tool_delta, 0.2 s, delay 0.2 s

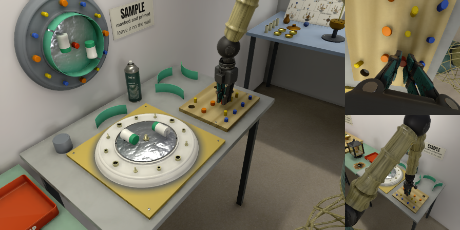R 202 644 990, 1 100 -1, 70 -1 -72, 15. Base. Camera 691, -2 59 81, 100 3 0

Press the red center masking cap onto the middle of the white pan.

R467497411500500500486 B500500500
